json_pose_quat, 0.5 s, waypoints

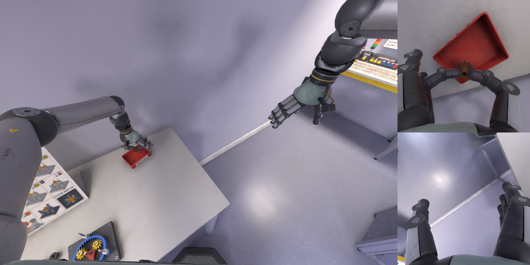R 528 -326 396, 0 0 -100, 0 100 0, 126, tips 0 -75 145, 23 74 147, 0 74 147, -23 74 147. L 636 367 68, 1 -3 -100, -14 99 -3, 11, tips 0 16 128, 23 -78 145, 0 -13 130, -23 -78 145. Base. Camera 136 2 745, 68 2 -73, 2 -100 0
{"right": {"position": [0.528, -0.326, 0.396], "rotation": [0.001, 0.000, -1.000, 0.000], "gripper": 0.126, "thumb": [0.000, -0.075, 0.145], "index": [0.023, 0.074, 0.147], "middle": [0.000, 0.074, 0.147], "ring": [-0.023, 0.074, 0.147]}, "left": {"position": [0.636, 0.367, 0.068], "rotation": [0.002, -0.072, 0.997, -0.015], "gripper": 0.011, "thumb": [0.000, 0.016, 0.128], "index": [0.023, -0.078, 0.145], "middle": [0.000, -0.013, 0.130], "ring": [-0.023, -0.078, 0.145]}, "base": [0.000, 0.000, 0.000]}

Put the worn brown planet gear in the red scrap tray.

{"left": {"position": [0.635, 0.364, 0.019], "gripper": 0.000, "thumb": [0.000, 0.011, 0.126], "middle": [0.000, -0.005, 0.126]}}
